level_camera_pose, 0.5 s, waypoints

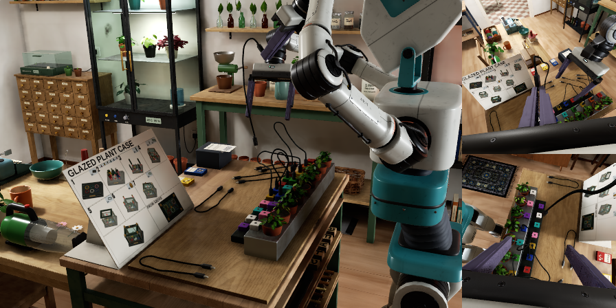R 107 404 1511, -16 89 -44, -93 0 36, 120. L 96 189 1353, -49 71 50, 70 -1 71, 4. Base. Camera 721, -1 33 94, 100 3 0
R527601628484589456407500536120 L524547588451571550570499571004 B500500500

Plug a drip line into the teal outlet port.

L533544586450571550571500571000
